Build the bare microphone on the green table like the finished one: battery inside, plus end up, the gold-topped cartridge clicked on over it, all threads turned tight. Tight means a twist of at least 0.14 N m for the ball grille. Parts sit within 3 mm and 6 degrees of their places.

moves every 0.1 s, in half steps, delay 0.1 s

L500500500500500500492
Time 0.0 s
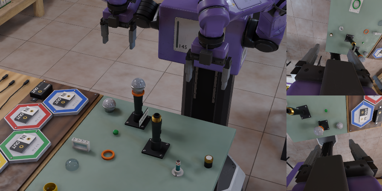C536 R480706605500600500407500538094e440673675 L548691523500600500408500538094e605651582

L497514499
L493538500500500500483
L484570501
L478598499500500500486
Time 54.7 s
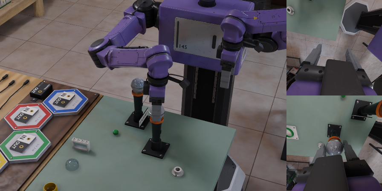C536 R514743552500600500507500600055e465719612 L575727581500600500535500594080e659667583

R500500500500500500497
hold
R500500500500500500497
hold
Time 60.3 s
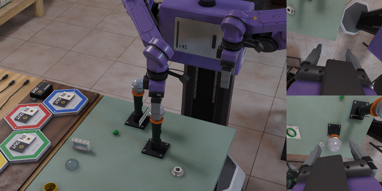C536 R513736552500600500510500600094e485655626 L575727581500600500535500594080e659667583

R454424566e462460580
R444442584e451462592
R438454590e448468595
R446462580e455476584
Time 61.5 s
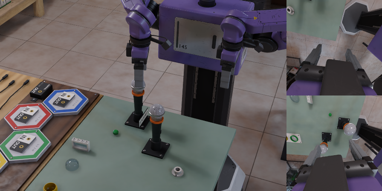C536 R500719572500600500510500600094e473646649 L575727581500600500535500594080e659667583

hold
hold
hold
hold
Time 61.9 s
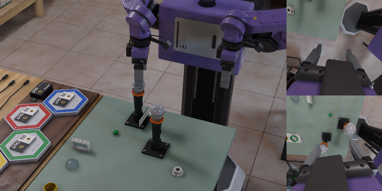C536 R500719572500600500510500600094e473646649 L575727581500600500535500594080e659667583

done
